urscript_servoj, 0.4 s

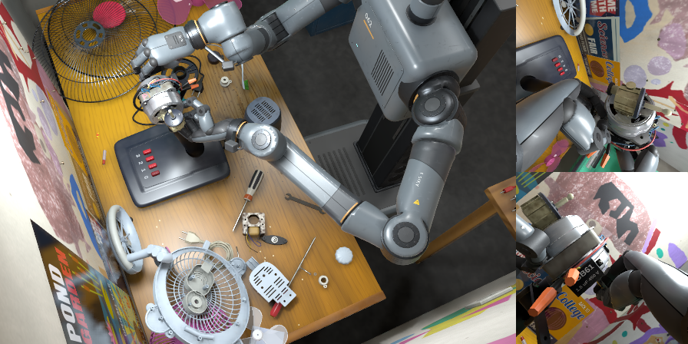R joints 43 12 -20 109 -9 -77 20, 676 -88 391, 64 -10 -77, 77 21 61, 0, tips 15 45 121, 24 50 124, 6 49 121, -14 43 56. L joints 59 67 -65 120 16 -20 -143, 620 -2 371, 41 -86 30, -58 1 81, 0, tips 18 -34 107, 25 -54 108, 6 -44 65, -13 -42 58. Torso joints 594. Base. Camera 675 587 1384, -16 -35 -93, -94 33 4
servoj([0.7571, 0.2114, -0.3569, 1.9067, -0.1528, -1.3377, 0.3445]) # right
rq_move(255) # right
set_thumb([0.015, 0.045, 0.121]) # right
set_index([0.024, 0.050, 0.124]) # right
set_middle([0.006, 0.049, 0.121]) # right
set_ring([-0.014, 0.043, 0.056]) # right
servoj([1.0267, 1.1769, -1.1376, 2.1026, 0.2754, -0.3573, -2.4926]) # left
rq_move(255) # left
set_thumb([0.018, -0.034, 0.107]) # left
set_index([0.025, -0.054, 0.108]) # left
set_middle([0.006, -0.044, 0.065]) # left
set_ring([-0.013, -0.042, 0.058]) # left
set_torso([0.594])
set_base([0.000, 0.000, 0.0000])

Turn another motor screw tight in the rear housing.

servoj([0.7638, 0.2096, -0.3588, 1.9100, -0.1527, -1.3479, 0.3424]) # right
set_thumb([0.022, 0.072, 0.106]) # right
set_index([0.023, 0.032, 0.115]) # right
set_middle([0.006, 0.041, 0.116]) # right
set_ring([-0.013, 0.043, 0.057]) # right
servoj([1.1772, 1.2346, -1.1862, 2.1858, 0.6646, -0.4600, -2.3739]) # left
rq_move(237) # left
set_thumb([0.017, -0.031, 0.107]) # left
set_index([0.026, -0.063, 0.109]) # left
set_middle([0.006, -0.044, 0.073]) # left
set_ring([-0.013, -0.040, 0.065]) # left
set_base([0.000, 0.000, 0.0003])
